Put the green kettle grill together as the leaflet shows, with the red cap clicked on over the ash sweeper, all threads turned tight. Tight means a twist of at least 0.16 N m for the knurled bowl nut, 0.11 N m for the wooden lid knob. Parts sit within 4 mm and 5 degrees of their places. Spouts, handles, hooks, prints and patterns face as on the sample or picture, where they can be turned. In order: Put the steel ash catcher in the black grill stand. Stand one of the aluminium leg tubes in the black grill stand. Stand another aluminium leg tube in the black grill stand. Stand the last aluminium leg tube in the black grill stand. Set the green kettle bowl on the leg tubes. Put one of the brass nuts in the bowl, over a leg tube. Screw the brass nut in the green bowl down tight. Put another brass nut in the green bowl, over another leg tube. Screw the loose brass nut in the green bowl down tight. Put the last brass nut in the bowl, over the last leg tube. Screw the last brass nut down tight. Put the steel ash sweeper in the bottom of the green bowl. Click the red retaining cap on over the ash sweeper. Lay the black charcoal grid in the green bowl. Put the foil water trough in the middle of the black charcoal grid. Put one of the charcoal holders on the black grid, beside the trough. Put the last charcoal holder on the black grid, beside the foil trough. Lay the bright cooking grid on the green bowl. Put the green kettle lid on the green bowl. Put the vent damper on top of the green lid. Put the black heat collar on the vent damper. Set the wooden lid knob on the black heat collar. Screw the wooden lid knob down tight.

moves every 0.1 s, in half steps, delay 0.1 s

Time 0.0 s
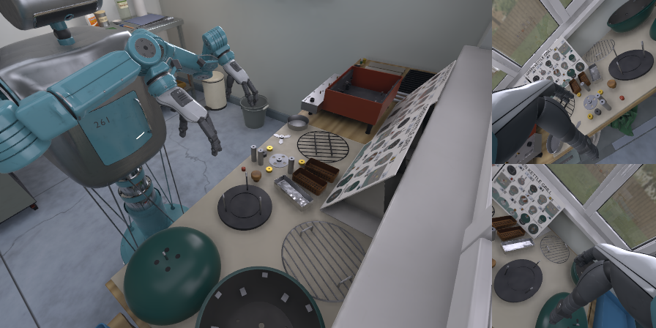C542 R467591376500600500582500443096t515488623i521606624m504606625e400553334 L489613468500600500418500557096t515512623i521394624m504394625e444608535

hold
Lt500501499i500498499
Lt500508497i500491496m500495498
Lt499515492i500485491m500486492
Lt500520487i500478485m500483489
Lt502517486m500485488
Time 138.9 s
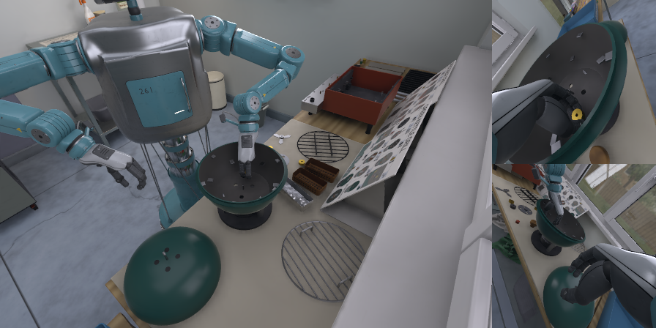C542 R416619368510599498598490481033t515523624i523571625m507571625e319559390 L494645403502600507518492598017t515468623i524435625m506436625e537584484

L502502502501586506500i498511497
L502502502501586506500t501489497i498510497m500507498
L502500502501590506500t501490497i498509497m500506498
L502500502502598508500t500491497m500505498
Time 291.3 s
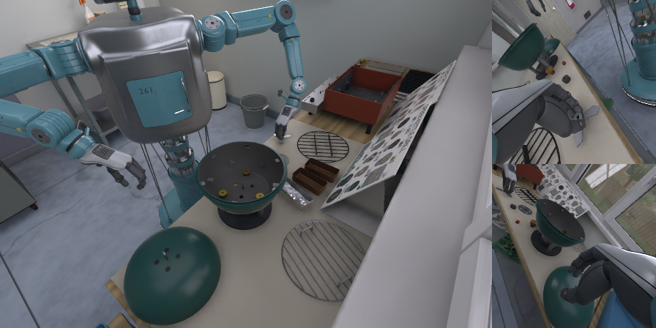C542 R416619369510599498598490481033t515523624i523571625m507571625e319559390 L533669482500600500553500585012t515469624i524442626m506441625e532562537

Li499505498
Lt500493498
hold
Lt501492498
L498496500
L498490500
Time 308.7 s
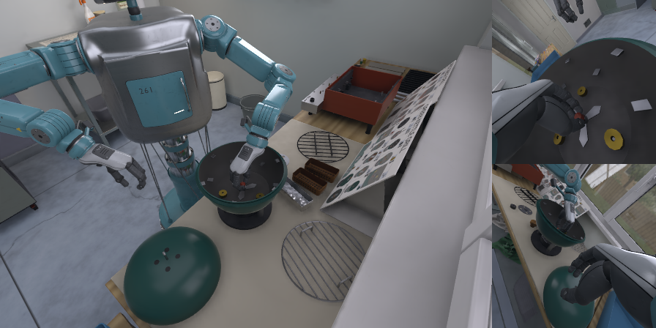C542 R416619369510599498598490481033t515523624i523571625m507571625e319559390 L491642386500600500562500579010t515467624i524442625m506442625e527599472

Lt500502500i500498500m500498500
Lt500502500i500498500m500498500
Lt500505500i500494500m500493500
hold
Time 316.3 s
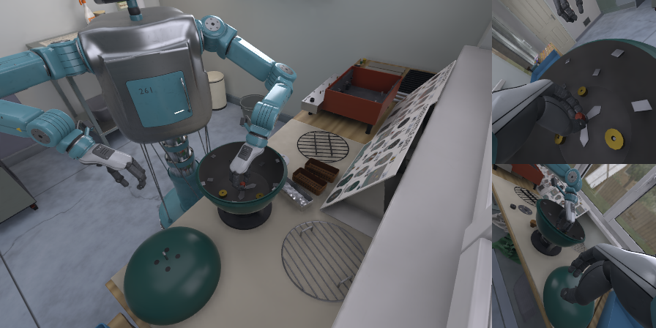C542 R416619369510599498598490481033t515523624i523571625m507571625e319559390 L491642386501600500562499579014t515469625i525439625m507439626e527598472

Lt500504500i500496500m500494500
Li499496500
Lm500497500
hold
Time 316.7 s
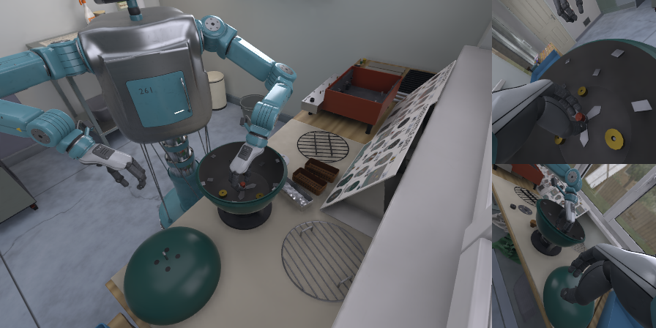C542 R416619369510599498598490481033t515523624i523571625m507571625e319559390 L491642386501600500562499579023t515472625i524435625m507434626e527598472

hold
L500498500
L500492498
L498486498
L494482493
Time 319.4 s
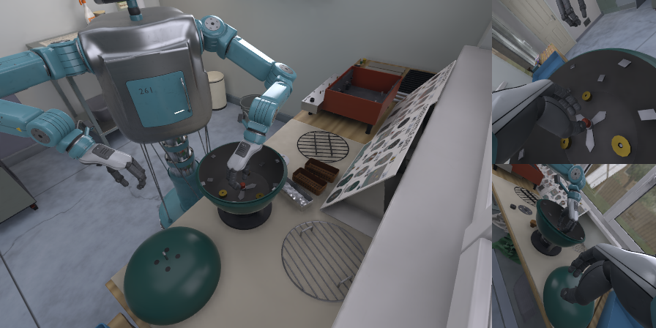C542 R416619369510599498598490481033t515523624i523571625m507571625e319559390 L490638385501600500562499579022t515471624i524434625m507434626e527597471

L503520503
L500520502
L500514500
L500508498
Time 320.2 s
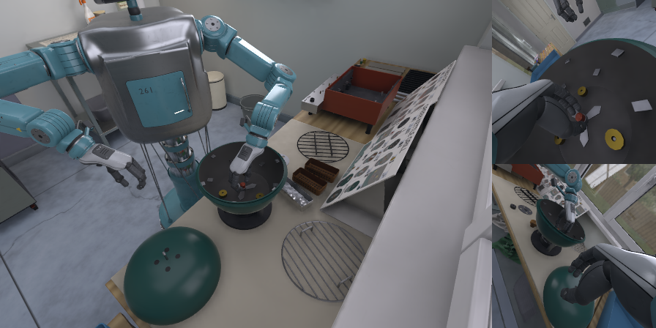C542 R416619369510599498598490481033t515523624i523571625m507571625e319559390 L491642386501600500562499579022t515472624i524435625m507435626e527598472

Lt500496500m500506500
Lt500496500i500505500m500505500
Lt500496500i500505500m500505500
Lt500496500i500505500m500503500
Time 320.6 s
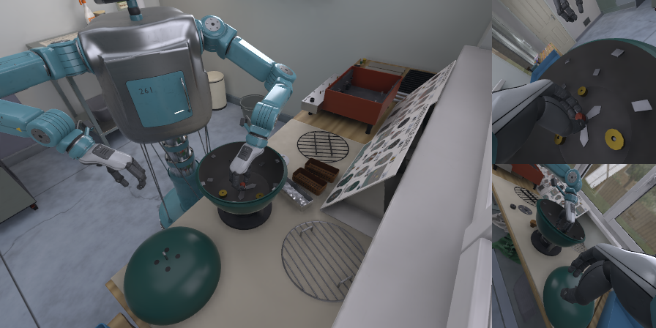C542 R416619369510599498598490481033t515523624i523571625m507571625e319559390 L491642386501600500562499579012t515468624i524440625m507440625e527598471

Lt500499500i500501500m499501500
Lt500496499i500501499m499502499
L500502502
Lt501494499i499503499m500504499
Lt501495499
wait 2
L500500500
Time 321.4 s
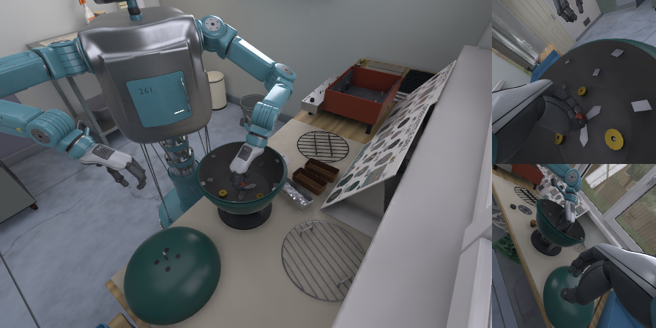C542 R416619369510599498598490481033t515523624i523571625m507571625e319559390 L491642386501600500562499578010t515466625i524441626m506442626e527598472

L500498500
L500496500
L500494500
L500494500
L500494500
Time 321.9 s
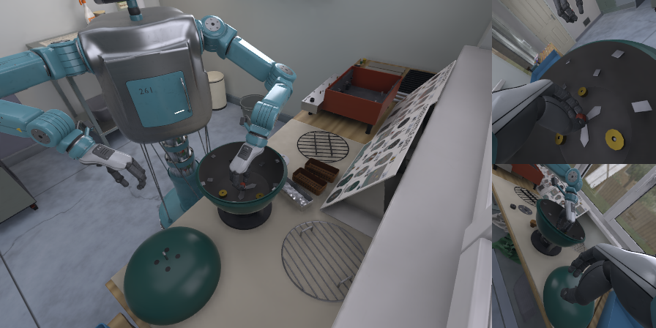C542 R416619369510599498598490481033t515523624i523571625m507571625e319559390 L491641386501600500562499578008t515465624i523442625m506443626e527598471

Lt500497499i500502499m500503498
Li500502500m500503499
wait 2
Lt500499500m500501499
Lt500501500i500499500m500500499
Li500498500m500499500
Lt500502500i500497500m500498500
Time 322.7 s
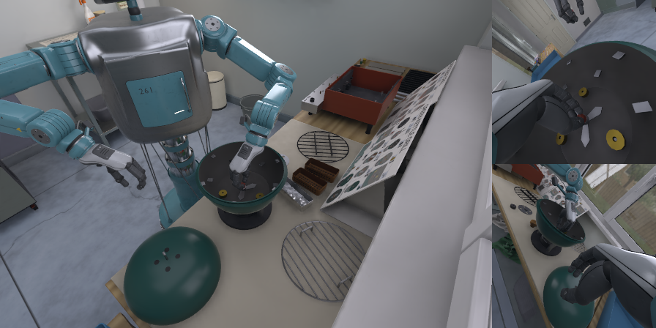C542 R416619369510599498598490481033t515523624i523571625m507571625e319559390 L491640386501600500562499579006t515464624i523444625m506443626e527598471

Lt500503500i500497500m500497500
Lt500504500i500497500m500496500
Lt500506500i500494500m500493500
Li500494500
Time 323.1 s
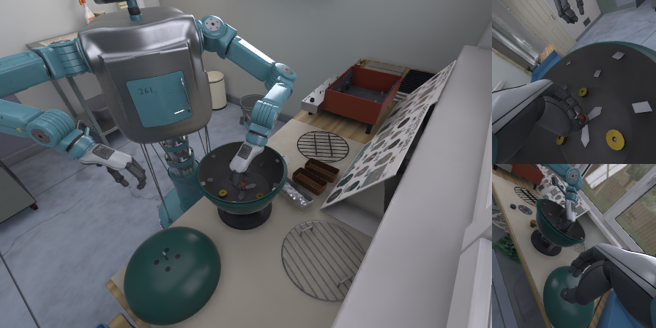C542 R416619369510599498598490481033t515523624i523571625m507571625e319559390 L491640386501600500562499579014t515468624i523439625m507438626e527598471

Lt500504501
hold
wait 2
L500492500
L502482502t500502500i500498501m500498500
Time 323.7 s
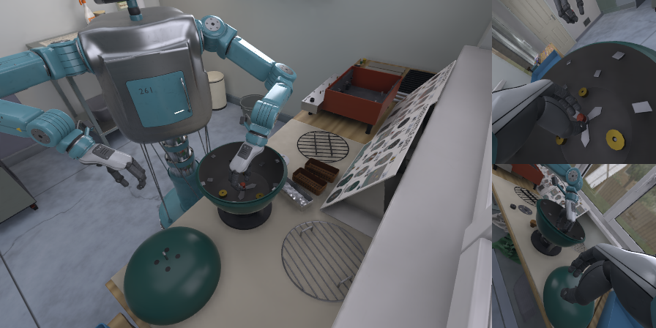C542 R416619369510599498598490481033t515523624i523571625m507571625e319559390 L491640386501600501562499579022t515472625i523435625m507434626e527598471

L510462508500494500500t500507500i500492501m500493500
L519446518500488500500t500513500i500487500m500488500
L534432531500476500500t500517500i500484500m500484500
L549428544500466502500t500518500i500482500m500482500
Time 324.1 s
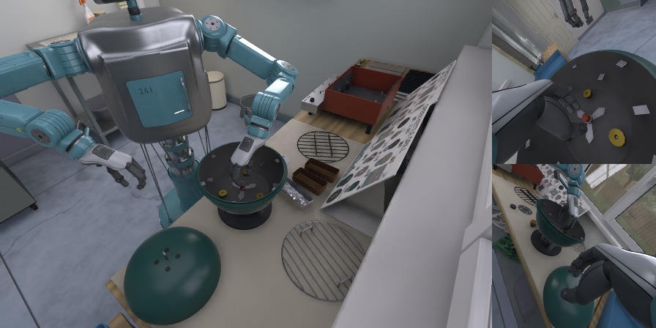C542 R416619369510599498598490481033t515523624i523571625m507571625e319559390 L493632389501600500557499582040t515481625i523425626m507425626e531593475

L561430554500458502500t500518500i500482500m500482500
L568440563500454500500
L573456568500450500500
L578472572500446500500e524450595
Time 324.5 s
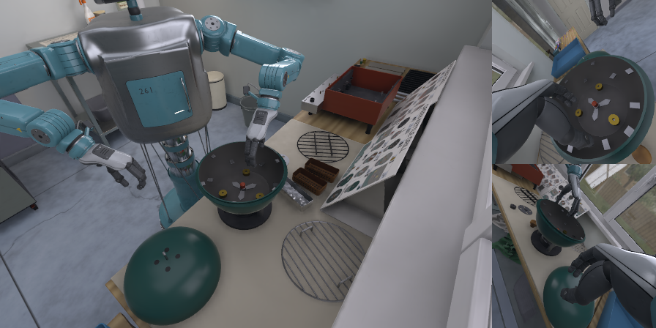C542 R416619369510599498598490481033t515523624i523571625m507571625e319559390 L505619398500600500533500594077t515499625i523406626m507407626e536587487

L580494574502442500500e516448599
L580510574502440500500
L578526572500440500500
L576536573500440500500
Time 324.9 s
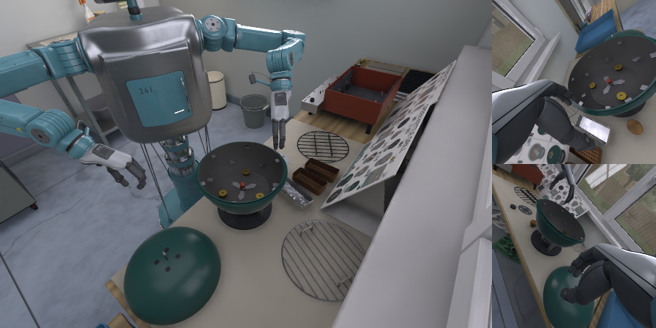C542 R416619369510599498598490481033t515523624i523571625m507571625e319559390 L521617414500600500493500600082t515501625i523405626m507405626e540577507

L576542573500440502500
L576546571500440502500
L576548571500440500500
L574548571500442500500
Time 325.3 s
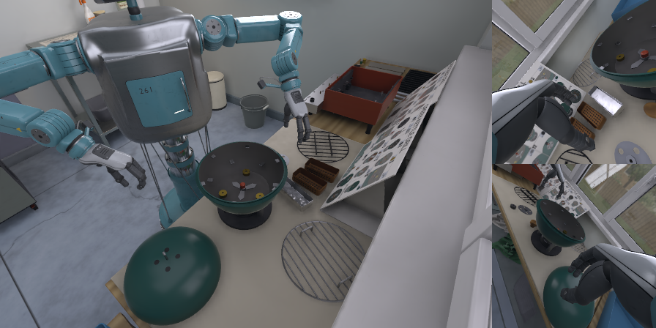C542 R416619369510599498598490481033t515523624i523571625m507571625e319559390 L537625429499600500451499587082t515501625i523405626m507405626e539566522

L574548571500444500500
L573550569500444500500
L573550569502446500500
L573550568502450500500
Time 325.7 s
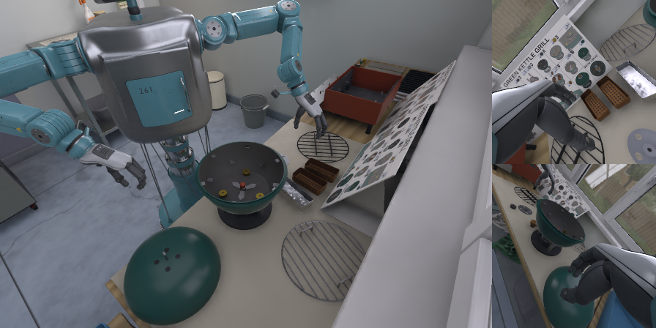C542 R416619369510599498598490481033t515523624i523571625m507571625e319559390 L553635444499600500420499560082t515501625i523405626m507405626e537559527

L568548565500456498500
L563548560500460498500
L555544553500466500500
L547542545500472500500
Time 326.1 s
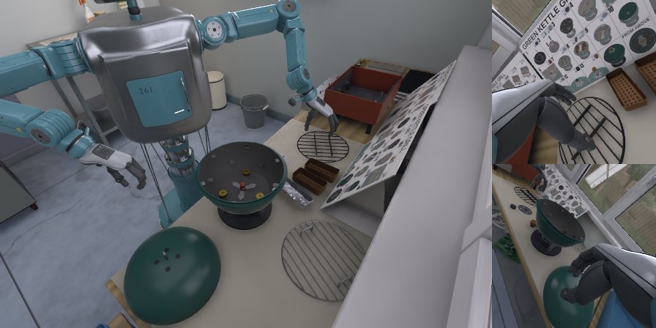C542 R416619369510599498598490481033t515523624i523571625m507571625e319559390 L569647459500600500404500528082t515501625i523405626m507405626e537560527

L534534531502480500500
L521524520502486500500
L510514510500492500500
L505506505
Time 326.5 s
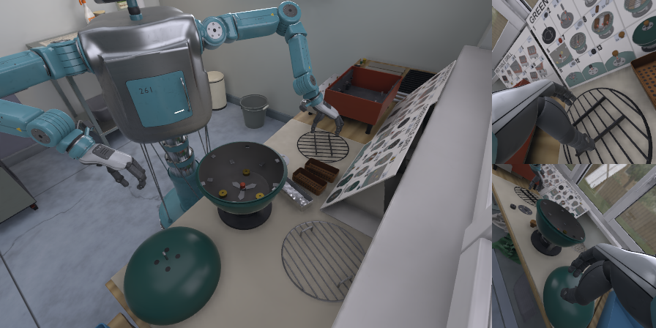C542 R416619369510599498598490481033t515523624i523571625m507571625e319559390 L575653465499600500401499514082t515501625i523405626m507405626e537562526

hold
hold
hold
L498510500
L498522500
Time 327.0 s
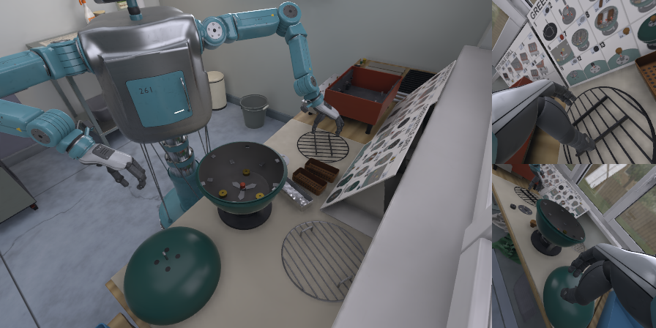C542 R416619369510599498598490481033t515523624i523571625m507571625e319559390 L576654465499600500401499514082t515501625i523405626m507405626e537563526

L500538500
L500550498500500498500
L500552498
L500546500
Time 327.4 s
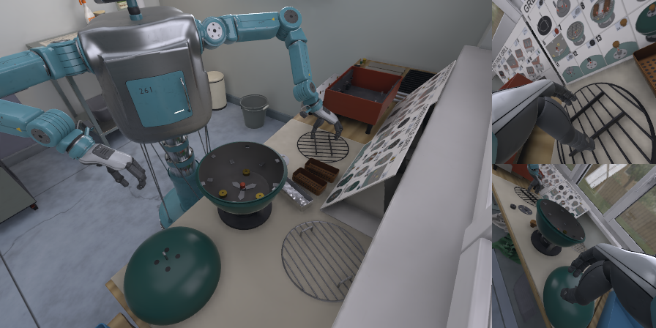C542 R416619369510599498598490481033t515523624i523571625m507571625e319559390 L576661465500600500401500514082t515501625i523405626m507405626e538567524

L500530500
L500516500
L500506500
hold
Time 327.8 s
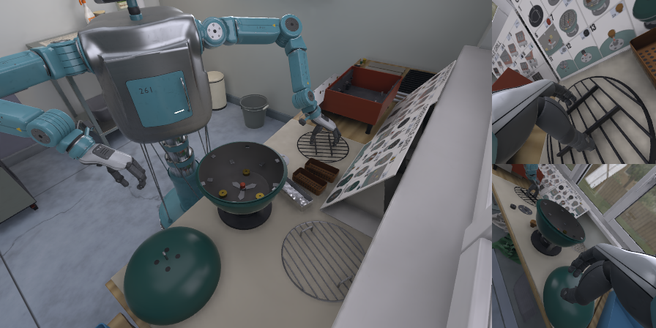C542 R416619369510599498598490481033t515523624i523571625m507571625e319559390 L576668465500600500401500514082t515501625i523405626m507405626e538572523

hold
L500500500t500499500i500501500m500502500
Lt500497500i500503500m500504500
hold
Lt500497500i500503500m500504500
Lt500497500i500503500m500504500
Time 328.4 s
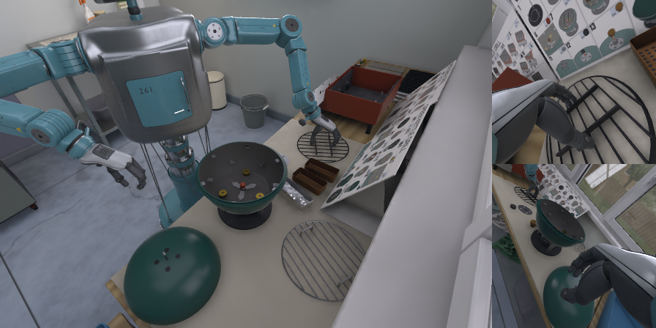C542 R416619369510599498598490481033t515523624i523571625m507571625e319559390 L576668465500600500401500514076t515499625i523407626m507408626e538572523

Li500503500m500505500
Lt500498500i500503500m500505500
Lt500498500i500503500m500505500
Li500503500m500500499
Lt500498500i501503500
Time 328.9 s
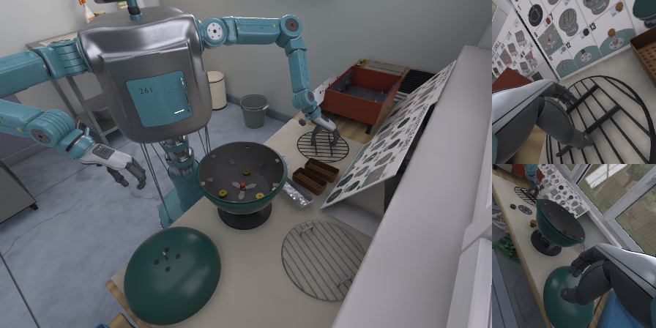C542 R416619369510599498598490481033t515523624i523571625m507571625e319559390 L576668465500600500401500514067t515495625i523413626m507413625e538572523

Lt500498500i501503500
Lt500498499i500503499
Lt500498500i500498500
Lt500501500i500499500
Lt500494500i500504500m500504500
Lt501486500i499509500m500508500
Lt501480499i499511500m500510499
hold
Lt501480498i499511499m500511498
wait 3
L500492500
L498482500
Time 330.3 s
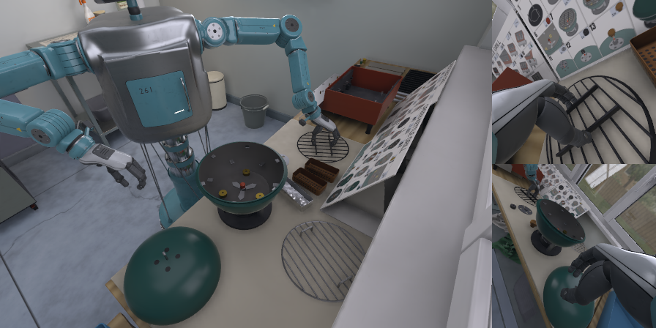C542 R416619369510599498598490481033t515523624i523571625m507571625e319559390 L576668465500600500401500514061t515492625i524415625m507415625e538572523

L493458497500506500500
L485438495500514500500
L473418488500522500500
L463410480500530500500
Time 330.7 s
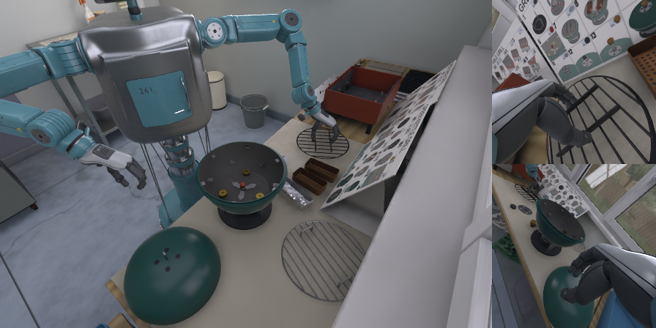C542 R416619369510599498598490481033t515523624i523571625m507571625e319559390 L574661465500600500402500518061t515492625i524415625m507415625e538566525

L454414467500536500500
L449424458500538500500e488466519
L448434452500538500500
L448440450500540500500
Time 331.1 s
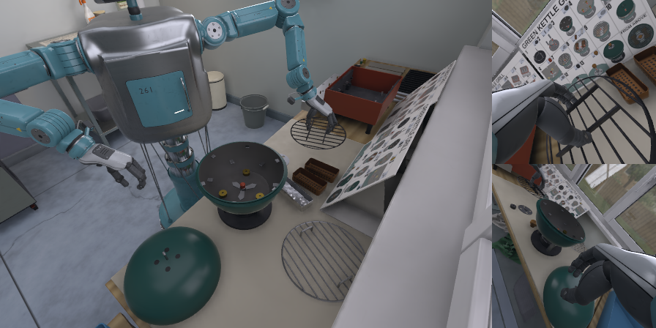C542 R416619369510599498598490481033t515523624i523571625m507571625e319559389 L564642457500600500410500544061t515492625i524415625m507415625e535554530

L448444452500540500500
L450446452500540500500
L452448453500540502500
L455450455500540502500
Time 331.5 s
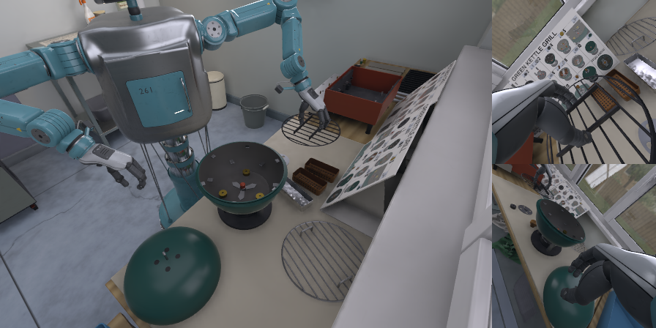C542 R416619369510599498598490481033t515523624i523571625m507571625e319559390 L553630447501600500427500568061t515492625i524415625m507415625e534552531

L453452455500538500500
L453454455498538500500
L453456455498540500500
L453460455500540500500
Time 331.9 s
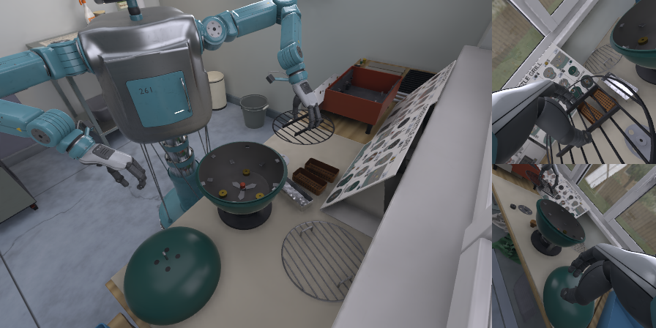C542 R416619369510599498598490481033t515523624i523571625m507571625e319559390 L544622439500600500446500584061t515492625i524415625m507415625e535553530

L452464451500540500500
L450468450500540500500
L447476448500540500500
L444482445500538500500
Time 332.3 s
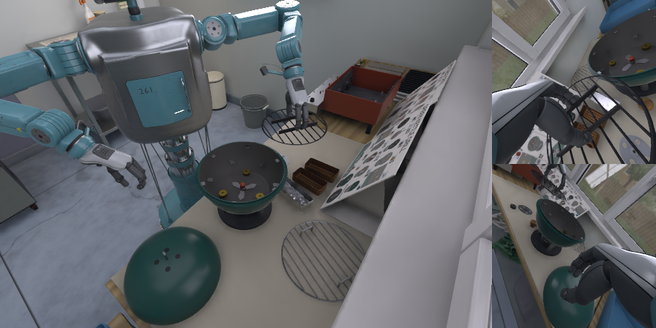C542 R416619369510599498598490481033t515523624i523571625m507571625e319559390 L533614428501600500476500597061t515492625i524415625m507415625e538564522

L444486443500538500500
L442488442500540500500
L439492440500540500500
L437494439498540502500
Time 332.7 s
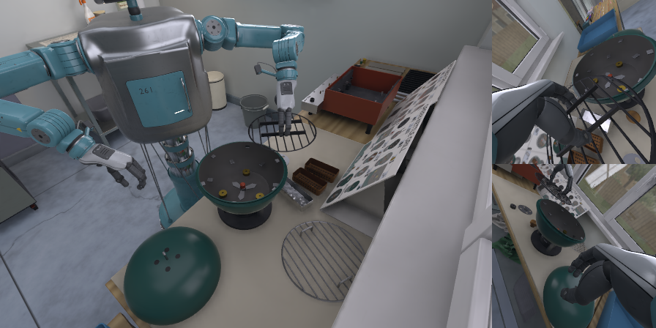C542 R416619369510600498598490481033t515523624i523571625m507571625e319559389 L522612417501600500501500600061t515492625i524415625m507415625e540577511

L436494437498538502500
L436494435500538500500
L434496435500538498500
L432500435500536500500
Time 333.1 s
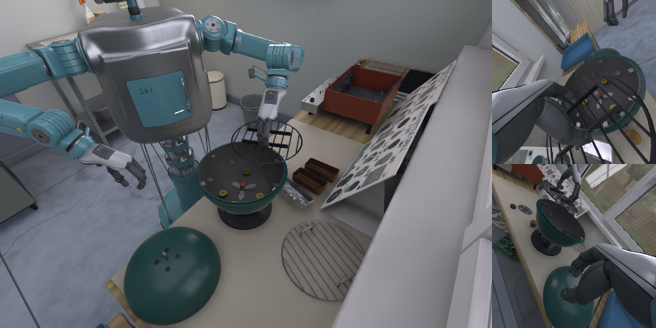C542 R416619369510600498598490481033t515523624i523571625m507571625e319559390 L509611404500600500529500596061t515492625i524415625m507415625e537587491

L437508439498534500500
L442516443498532500500
L455524455500528500500
L466530469500522500500
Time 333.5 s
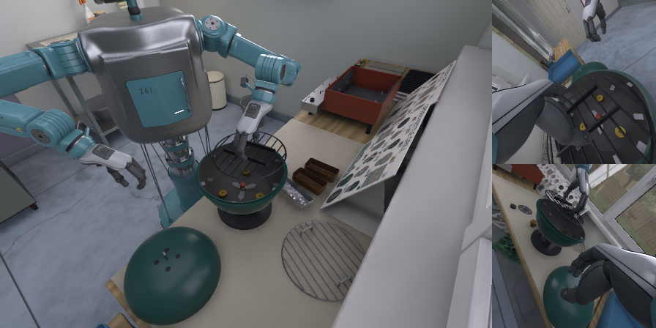C542 R416619368510600498598490481033t515523624i523571625m507571625e319559389 L496613391500600500552500585061t515492625i524415625m507415625e531592473

L479526480498514500500
L490518490498508500500
L497508497
hold
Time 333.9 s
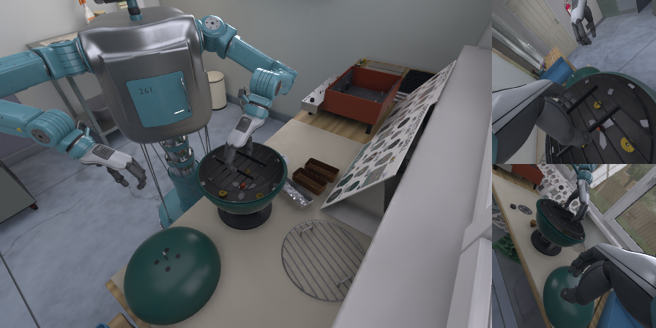C542 R416619369510599498598490481033t515523624i523571625m507571625e319559390 L491618386500600500562500578061t515492625i524415625m507415625e527594468

L498498500
hold
hold
L500502500
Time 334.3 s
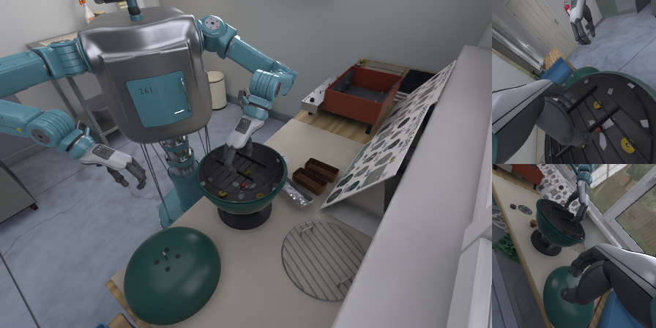C542 R416619369510599498598490481033t515523624i523571625m507571625e319559390 L490619386500600499562501578061t515492625i524415625m507415625e527594468

L500508500502500500500
L502520498t500480498i500510500m499510499
L502532498e499506504
L500546498500502500500
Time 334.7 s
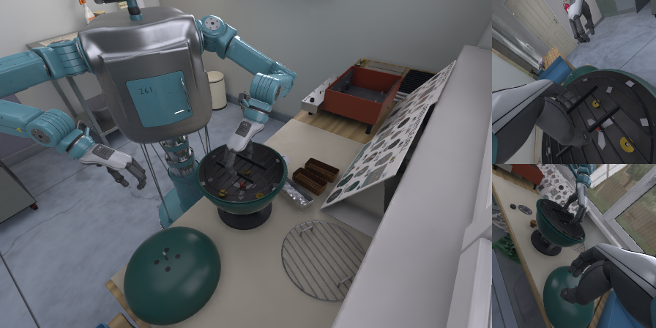C542 R416619368510599498598490481033t515523624i523571625m507571625e319559390 L490623386500600500562500578062t515492625i524415626m506415625e526595468

L500552500
L500552500
L500542500
L500528500
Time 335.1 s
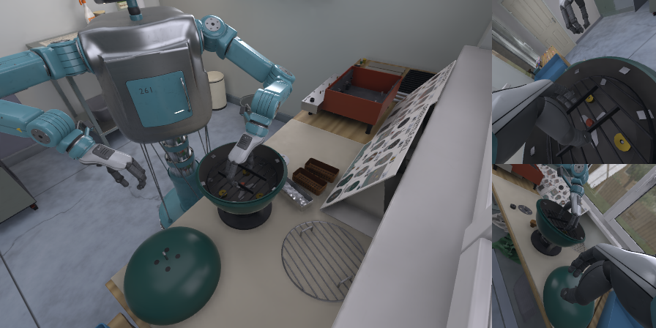C542 R416619369510599498598490481033t515523624i523571625m507571625e319559390 L491634386500600500563500578062t515492625i524415626m506415625e525599470

L500516500t500485499i500508500m500508499
Lt500495500i500503500m500503500
Lt500501500i500499500m500499500
Lt500501500
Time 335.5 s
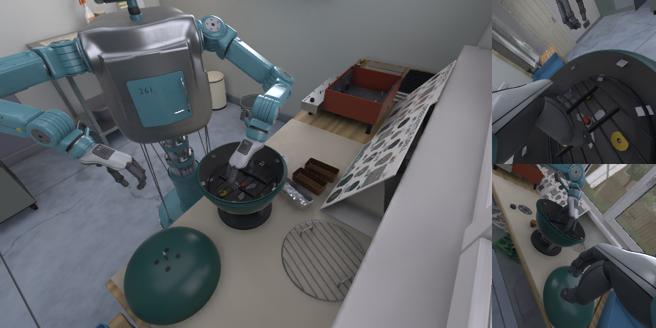C542 R416619369510599498598490481033t515523624i523571625m507571625e319559390 L491636386500600500563500578065t515494625i524414626m507414626e525600471

Lt500501500i500498500m500498500
L500500500t500502500i500497500m500497500
Lt500505500i500494500m500494500
Lt500506500i500494500m500494500
Lt500504500
hold
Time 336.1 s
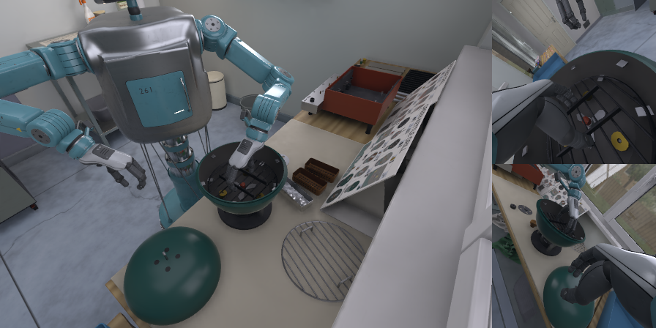C542 R416619369510599498598490481033t515523624i523571625m507571625e319559390 L491636386500600500563500578076t515499625i524408626m507408626e525600471

Li499499500
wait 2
L500492500
L502482502t501498500i500501500m500503500
L513464501t501496500i500503500m500505500
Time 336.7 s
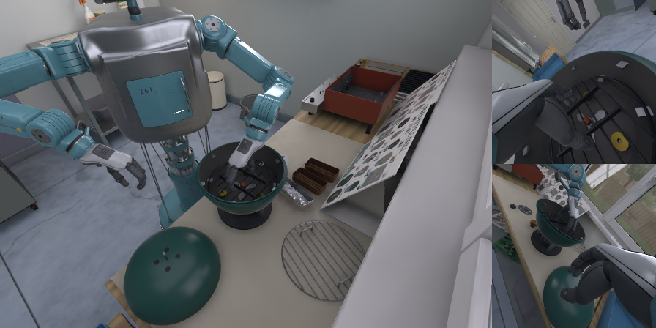C542 R416619369510599498598490481033t515523624i523571625m507571625e319559390 L491634386500600500563500578078t515500625i524407626m507407626e525600470

L527448502500502500500
L548436505500506500500t500496500i500504500m500504500
L570434509500508500500t500496500i500503500
L589442511500508500500i500504500
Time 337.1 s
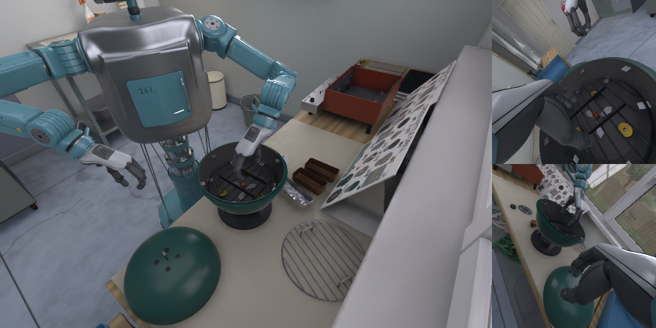C542 R416619369510599498598490481033t515523624i523571625m507571625e319559390 L500622387500600500566500576068t515495625i523411626m507413626e528594471

L599452512500510500500t500496500i500501500m500503500
L606468515502512500500t500499500m500500499
L609484518502512500500t500497500i500501500m500502500
L607504519500512500500t500501500m500499500
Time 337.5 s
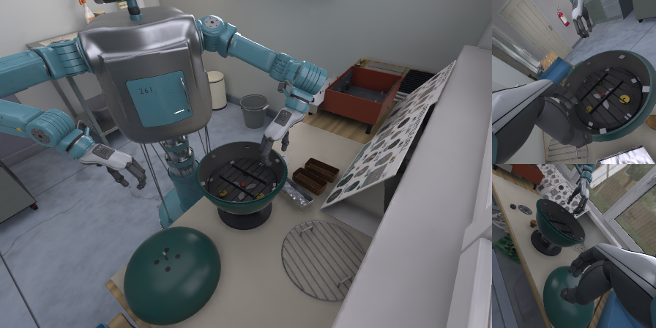C542 R416619369510599498598490481033t515523624i523571625m507571625e319559390 L522615390500600501571500570064t515492625i523412626m507414625e531587471

L602522518500512498500
L590546518500512498500
L574568518500512498500
L549584516500510498500
